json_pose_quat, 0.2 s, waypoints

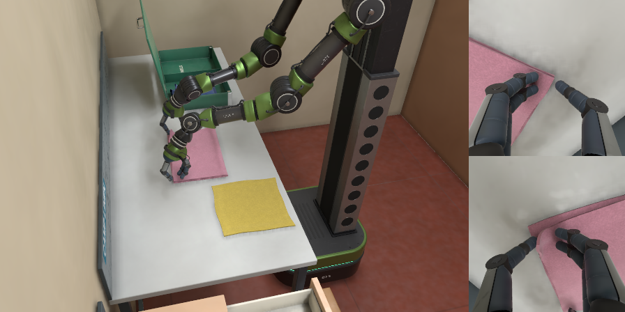R 658 -145 833, 7 0 -100, -97 24 -6, 26, tips 0 -22 146, 12 21 147, -12 21 147. L 687 132 833, 7 0 -100, 94 35 6, 26, tips 0 22 146, 12 -21 147, -12 -21 147. Base. Camera 757 1355 1953, -18 -74 -65, -97 23 1
{"right": {"position": [0.658, -0.145, 0.833], "rotation": [0.026, -0.616, 0.787, -0.019], "gripper": 0.026, "thumb": [0.000, -0.022, 0.146], "index": [0.012, 0.021, 0.147], "middle": [-0.012, 0.021, 0.147]}, "left": {"position": [0.687, 0.132, 0.833], "rotation": [0.027, 0.572, 0.820, 0.019], "gripper": 0.026, "thumb": [0.000, 0.022, 0.146], "index": [0.012, -0.021, 0.147], "middle": [-0.012, -0.021, 0.147]}, "base": [0.000, 0.000, 0.000]}

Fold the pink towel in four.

{"right": {"position": [0.669, -0.147, 0.833], "rotation": [0.046, -0.616, 0.786, -0.037]}, "left": {"position": [0.694, 0.133, 0.834], "rotation": [0.049, 0.571, 0.819, 0.033], "thumb": [0.000, 0.022, 0.145], "index": [0.012, -0.022, 0.147], "middle": [-0.012, -0.022, 0.147]}}
